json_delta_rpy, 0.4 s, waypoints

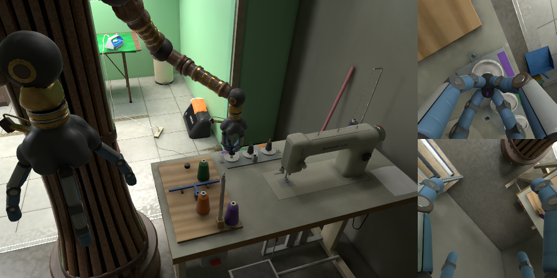R 678 -2 553, 0 0 -100, 0 100 0, 195, tips 0 -110 179, 109 0 179, 0 109 179, -109 0 179. L 162 697 78, 0 0 -100, -99 -15 0, 19, tips 0 19 179, 18 0 180, 0 -19 178, -20 0 179. Base. Camera 1165 37 1010, -71 37 -60, 45 89 3

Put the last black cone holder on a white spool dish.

{"right": {"position": {"x": -0.2, "y": -0.4, "z": 0.1}}, "left": {"position": {"x": -0.1, "y": 0.0, "z": -15.6}, "rotation": {"roll": 0.2, "pitch": 0.0, "yaw": 0.0}, "grip": 0.02, "thumb": {"thumb_x": 0.0, "thumb_y": -14.1, "thumb_z": -7.7}, "index": {"index_x": -22.1, "index_y": 1.7, "index_z": -12.4}, "middle": {"middle_x": 0.1, "middle_y": 19.1, "middle_z": -11.3}, "ring": {"ring_x": 21.8, "ring_y": 0.8, "ring_z": -12.0}}}
